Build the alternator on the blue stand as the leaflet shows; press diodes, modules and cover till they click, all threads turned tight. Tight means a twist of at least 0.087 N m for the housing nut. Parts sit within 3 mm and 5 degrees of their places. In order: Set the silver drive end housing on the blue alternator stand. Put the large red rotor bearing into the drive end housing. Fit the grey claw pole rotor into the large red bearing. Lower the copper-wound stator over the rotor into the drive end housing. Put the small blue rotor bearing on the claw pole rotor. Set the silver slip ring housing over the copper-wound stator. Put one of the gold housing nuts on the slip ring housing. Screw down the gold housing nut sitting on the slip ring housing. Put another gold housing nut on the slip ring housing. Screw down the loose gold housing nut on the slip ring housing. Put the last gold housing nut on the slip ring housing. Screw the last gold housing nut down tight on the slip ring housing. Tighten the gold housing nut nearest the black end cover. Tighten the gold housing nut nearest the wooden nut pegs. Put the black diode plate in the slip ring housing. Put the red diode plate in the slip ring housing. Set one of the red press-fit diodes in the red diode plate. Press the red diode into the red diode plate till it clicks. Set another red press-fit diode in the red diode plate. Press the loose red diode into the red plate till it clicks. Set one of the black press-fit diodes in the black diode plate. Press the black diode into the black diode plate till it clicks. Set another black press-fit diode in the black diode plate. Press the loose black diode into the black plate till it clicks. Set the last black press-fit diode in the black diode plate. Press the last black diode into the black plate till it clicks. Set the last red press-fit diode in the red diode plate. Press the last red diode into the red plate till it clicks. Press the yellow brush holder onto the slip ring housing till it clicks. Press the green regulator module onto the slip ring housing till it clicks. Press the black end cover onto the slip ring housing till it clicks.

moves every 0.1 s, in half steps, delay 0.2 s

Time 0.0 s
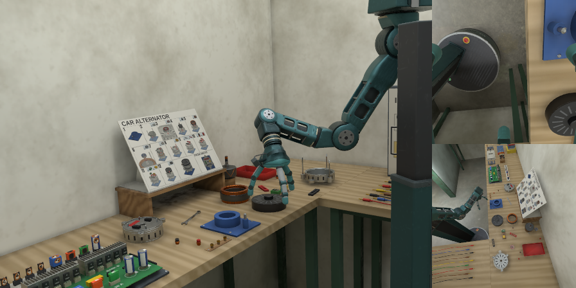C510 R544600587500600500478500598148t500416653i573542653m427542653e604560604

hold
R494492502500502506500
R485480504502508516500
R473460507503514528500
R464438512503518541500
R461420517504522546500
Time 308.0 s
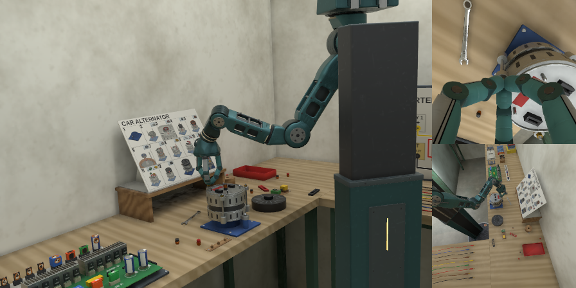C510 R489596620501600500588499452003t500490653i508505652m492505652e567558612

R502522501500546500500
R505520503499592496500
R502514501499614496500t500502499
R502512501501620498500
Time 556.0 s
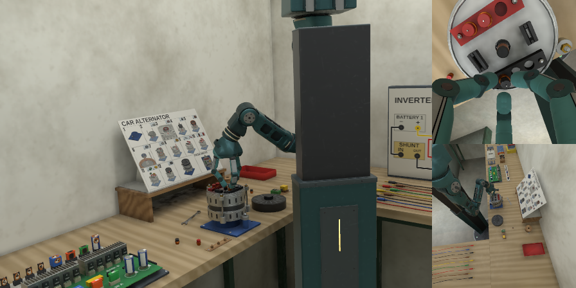C510 R507593598500600500598500482019t500482652i516509653m485509652e578568615

R500476500
R500484500
R500494500
hold
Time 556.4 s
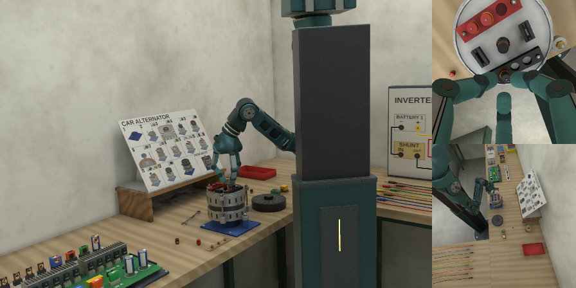C510 R507588598500600500598500482019t500482652i515509653m485509652e575568614

hold
R501502502t500505500i495497500m504498500
R502506501
R502508499t500505500i495497500m504498500
R502508499t500505500i495497500m504497500
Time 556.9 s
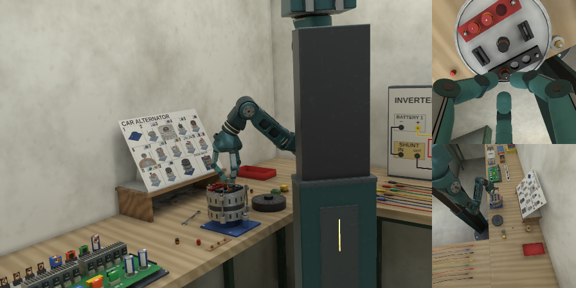C510 R507589598500600500598500482013t500486652i512507653m487508652e576568614

R502506501t500505500i495497500m504498500
R502508501t500505500i495497500m504497500
R502510499t500505500i495497499m505497500
R500510500t500504500m505497500
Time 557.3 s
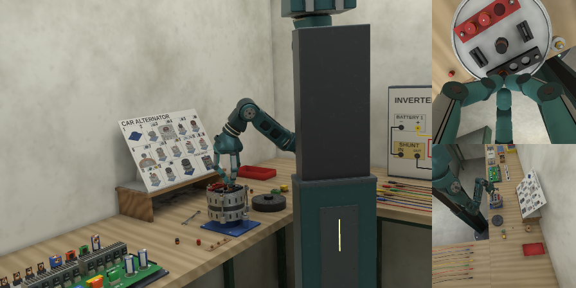C510 R508590598500600500598500482002t500491653i507504653m491505653e577568615

R500508500t500502499i496498498m503499499
R500508500t500505497i492495496m506497496
R500506500t500506497
hold
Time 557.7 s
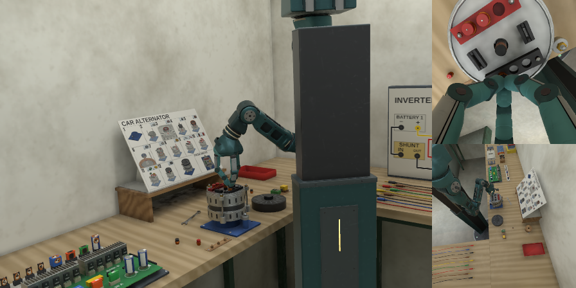C510 R508592598500600500598500482000t500492653i507504654m493504653e578568615

R498504499t500519489i475486482m523487484
R494504500t500532476i461478461m537479464
R494510500t500539467i455474445m543475449
R496516499t500537468
R496522499
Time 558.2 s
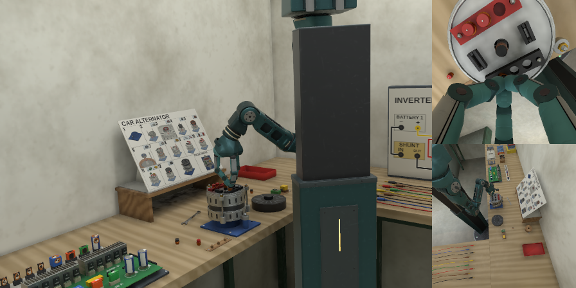C510 R507592598500600500598500482000t500495652i506504654m493504653e578568615

R496528499
R496532499
R496534499
hold
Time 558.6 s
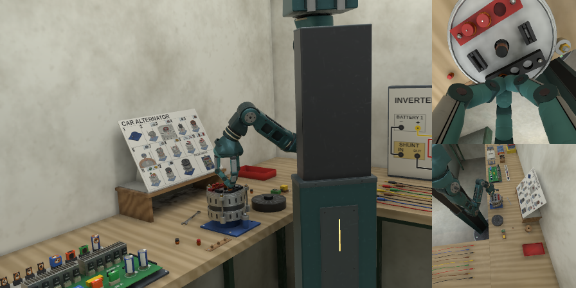C510 R507593598499600500598501482000t500495652i506504653m493504652e578568615

R494502500500500500500
hold
hold
hold
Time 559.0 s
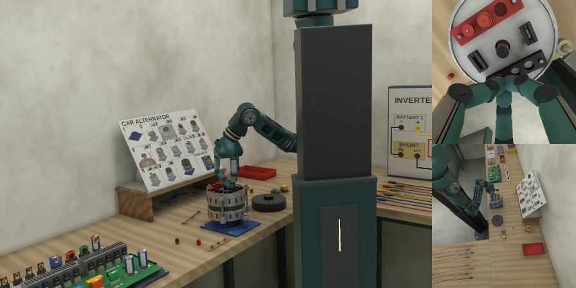C510 R507593598500600500598500482000t500495652i506504653m493504653e578568615

hold
Ri455474446
Rt500528477i462478460m536479463
Rt500508492i484491486m515491487
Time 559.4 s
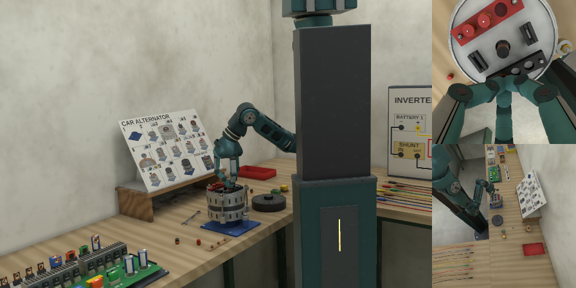C510 R507593598499600500598501482000t500495652i506504653m493504653e578568615

Rt500491500i505503498m495503499
Rt500488501i509505499m491505500
Ri509505500m490506501
R498500501500500500500m494504501
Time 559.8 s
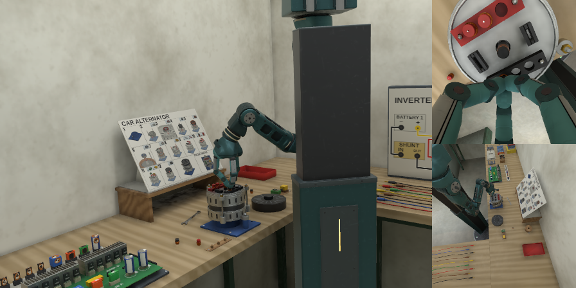C510 R507594598499600500598501482001t500491650i508504651m492504651e578568615

Ri503501501m498501501
hold
hold
R500498500
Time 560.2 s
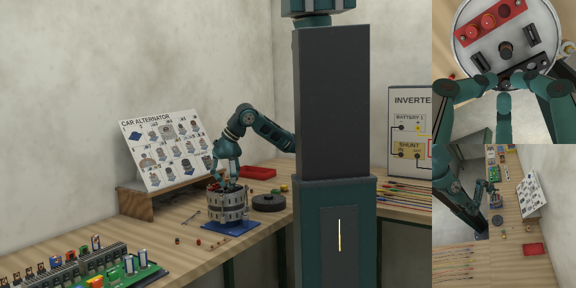C510 R506594598499600500598501482019t500483652i515509652m484509652e578568615

R500490500
R499480498
R499478498499500498500
R500480500
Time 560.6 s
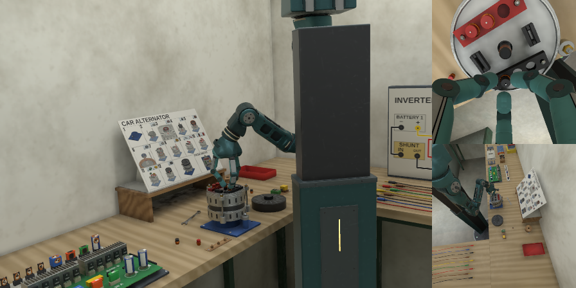C510 R506592598499600500598501482019t500483652i515509653m485509653e577568615

R498486501
hold
hold
hold
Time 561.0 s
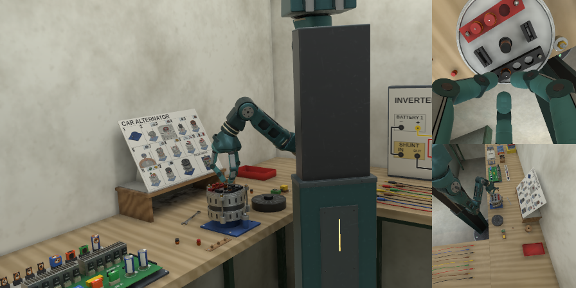C510 R506588598500600500598500482019t500483652i515509653m485509653e575568614

R505492517500506500500t500498500i501501500m498501500
R511484541500512500500
R519494569500522500500
R526510595500532500500
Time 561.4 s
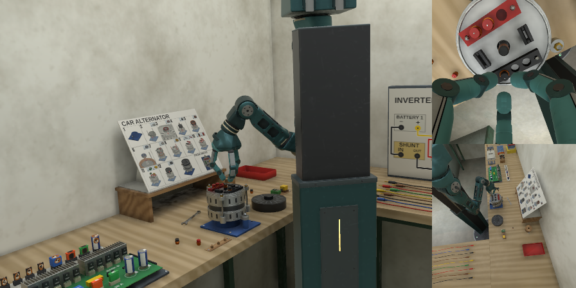C510 R507587602500600499597500477021t500482652i516509653m484509653e575568614

R529520608500536500500
R530528610502536499500
R528532611502536499500
R527534609502536499500
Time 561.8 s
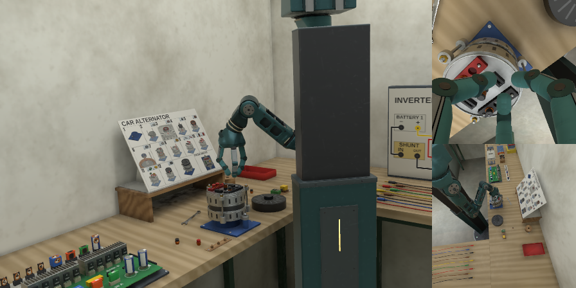C510 R513590624500600499589500454022t500481652i516509653m483510653e584568617

R527536609502536499500
R528538611502536499500
R528540611502536499500
R527540609502536499500
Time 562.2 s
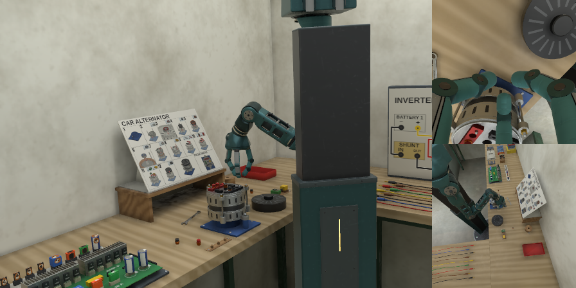C510 R519598648500600499573499431022t500481652i516509653m483510653e587568615

R527540609502536499500
R527540609504536499500
R527540609504536499500
R525540609502534499500
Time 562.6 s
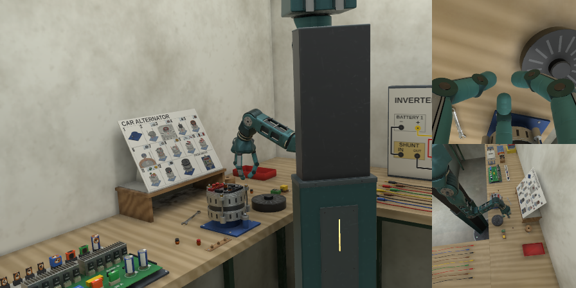C510 R525607671500600499551499414022t500481652i516509653m483510653e583568617

R524540603502532499500
R523536593502530499500
R517528572502524499500
R509518547504516501500
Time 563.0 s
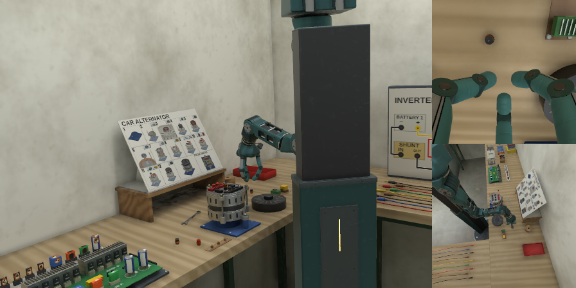C510 R531615693500600498529498404022t500481652i516509653m483510653e576568626

R504508522
R502502506502502499500
hold
hold
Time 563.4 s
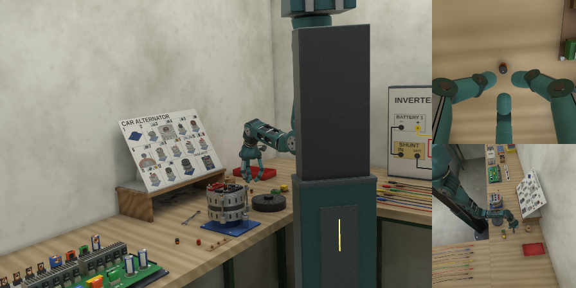C510 R532618700500600500522500402022t500481652i516509653m483510653e574567629

R498520501
R496540499
R498542499
R498536501
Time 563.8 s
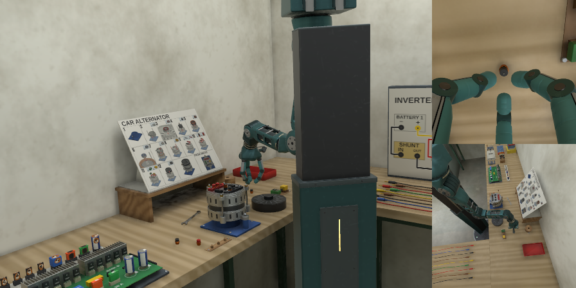C510 R532622700500600500522500402022t500481652i516509653m483510653e574567629

R500530500
R500526500
R500516500
R500504500
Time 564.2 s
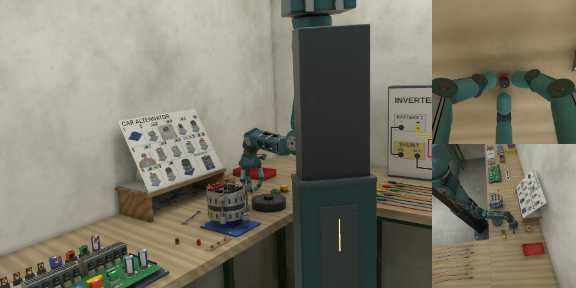C510 R532629700500600500522500402022t500481652i516509653m483510653e574567629

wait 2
Rt500502500i497498500m503498500
Rt500505500i495497500m505497500
hold
Rt500505500i495497499m505497499
